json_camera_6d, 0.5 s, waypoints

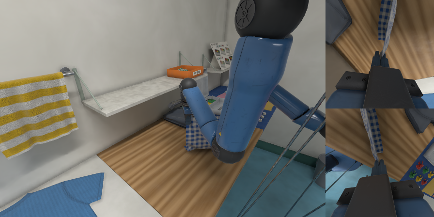R 401 43 832, -12 78 62, -5 -63 78, 2. L 136 71 831, 10 78 62, 5 62 -78, 6. Base. Camera 1408, -6 -91 -41
{"right": {"position": [0.401, 0.043, 0.832], "rotation": [-0.992, -0.057, -0.114, -0.053, -0.628, 0.777], "gripper": 0.002}, "left": {"position": [0.136, 0.071, 0.831], "rotation": [0.994, -0.107, -0.020, 0.051, 0.619, -0.784], "gripper": 0.006}, "base": [0.000, 0.000, 0.000]}

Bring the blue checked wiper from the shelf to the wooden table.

{"right": {"position": [0.410, 0.160, 0.794], "rotation": [-0.996, -0.041, -0.080, -0.048, -0.511, 0.858], "gripper": 0.006}, "left": {"position": [0.146, 0.189, 0.792], "rotation": [0.989, -0.143, -0.027, 0.048, 0.496, -0.867], "gripper": 0.000}, "base": [0.000, 0.000, 0.000]}
